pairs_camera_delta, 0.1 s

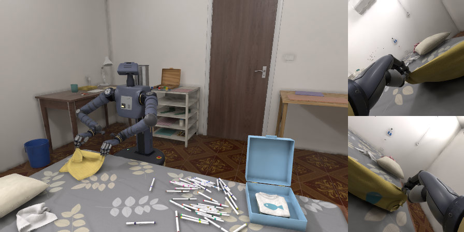R -737 237 1654, -32 89 -33, -37 -44 -82, 0, tips 16 54 118, 22 56 125, 4 56 125, -12 51 122, -28 52 109. L -505 273 1528, -32 89 -33, 38 44 82, 0, tips 15 -50 120, 23 -57 125, 3 -54 125, -13 -51 122, -28 -53 109. Base. Camera 791, 0 -96 -28

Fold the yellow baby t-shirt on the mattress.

R: position x=+8 y=+12 z=+18 rotation rx=-1.7 ry=-0.3 rz=+1.1 thumb thumb_x=+5 thumb_y=+23 thumb_z=-17 index index_x=-2 index_y=-23 index_z=-11 middle middle_x=+1 middle_y=-12 middle_z=-6 ring ring_x=+0 ring_y=+0 ring_z=+0 little little_x=+0 little_y=+0 little_z=+0 | L: position x=+8 y=+11 z=+18 rotation rx=-1.7 ry=-0.3 rz=+1.1 thumb thumb_x=+7 thumb_y=-31 thumb_z=-20 index index_x=-4 index_y=+23 index_z=-11 middle middle_x=+1 middle_y=+11 middle_z=-6 ring ring_x=+0 ring_y=+0 ring_z=+0 little little_x=+0 little_y=+0 little_z=+0 | base forward=+0 left=+0 turn_left=+0.0
